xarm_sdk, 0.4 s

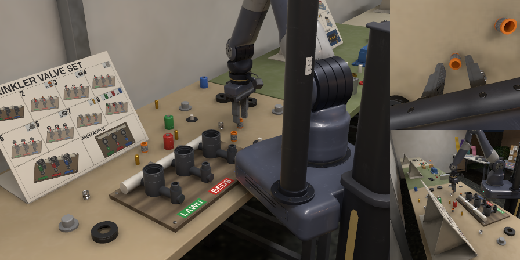R 446 -12 38, 0 0 -100, -44 90 0, 36. Base. Camera -694 640 646, 82 -36 -44, -42 -91 -5
arm.set_servo_cartesian([446.1, -12.3, 38.3, -179.7, 0.1, -153.7])
arm.set_gripper_position(275)
base.move(0.0, 0.0, 0.0)

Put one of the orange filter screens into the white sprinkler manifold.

arm.set_servo_cartesian([445.8, -11.8, 34.6, -179.7, 0.1, -153.5])
base.move(0.2, -0.2, 0.0)
